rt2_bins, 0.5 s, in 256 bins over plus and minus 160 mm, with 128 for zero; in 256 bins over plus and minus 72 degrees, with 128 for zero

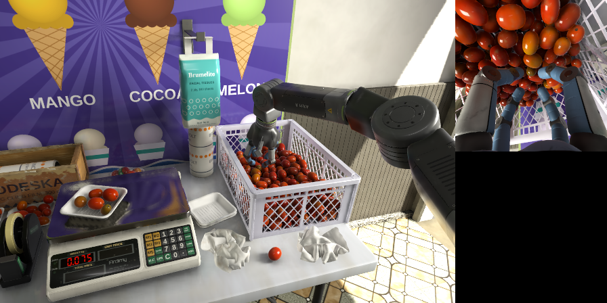R 748 25 93, 29 -6 -96, 93 26 26, 38, tips 0 -27 147, 27 0 146, 0 27 147, -27 0 146. Camera -52 366 581, 85 -24 -47, -27 -96 1

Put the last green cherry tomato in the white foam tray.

0 132 127 122 128 128 128 215 128 134 127 121 128 127 128 120 127 135 128 127
